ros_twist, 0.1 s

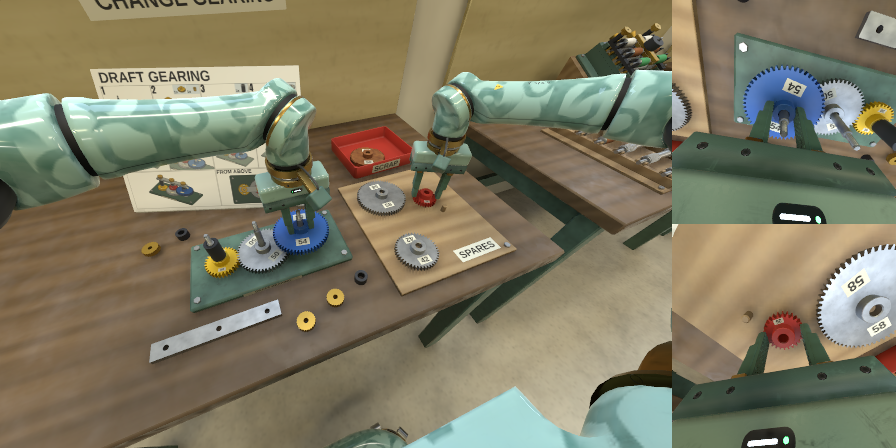R 555 -389 25, -1 0 -100, 47 88 -1, 45. L 531 -69 60, 0 0 -100, -1 100 0, 29. Base. Camera 218 -27 413, 62 -23 -75, -35 -94 0

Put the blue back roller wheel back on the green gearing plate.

right_twist: {linear: {x: 0.004, y: 0.004, z: 0.002}, angular: {x: 0.00, y: 0.00, z: 0.00}}
right_gripper: {position: 0.017}
left_twist: {linear: {x: 0.002, y: 0.003, z: -0.009}, angular: {x: 0.00, y: 0.00, z: 0.00}}
left_gripper: {position: 0.045}
cmd_vel: {linear: {x: 0.000, y: 0.000}, angular: {z: 0.00}}
